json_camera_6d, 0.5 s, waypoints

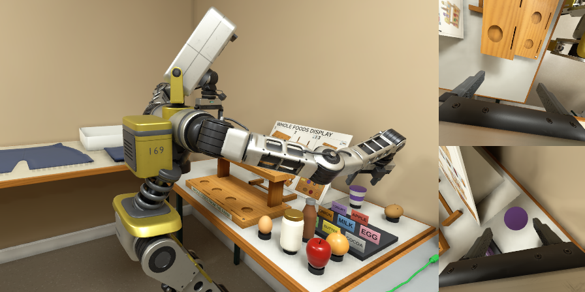R 520 130 998, -8 70 71, 100 2 9, 86. L -51 -95 1235, -3 97 24, -84 10 -53, 110. Base. Camera 462, 3 -97 -24
{"right": {"position": [0.520, 0.130, 0.998], "rotation": [-0.047, -0.713, 0.700, 0.995, 0.025, 0.092], "gripper": 0.086}, "left": {"position": [-0.051, -0.095, 1.235], "rotation": [0.534, 0.216, -0.817, -0.845, 0.098, -0.526], "gripper": 0.110}, "base": [0.000, 0.000, 0.000]}

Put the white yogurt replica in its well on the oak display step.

{"right": {"position": [0.527, 0.151, 1.021], "rotation": [-0.024, -0.690, 0.724, 0.999, 0.015, 0.047], "gripper": 0.086}, "left": {"position": [-0.051, -0.094, 1.234], "rotation": [0.534, 0.216, -0.818, -0.845, 0.097, -0.526], "gripper": 0.110}, "base": [0.000, 0.000, 0.000]}
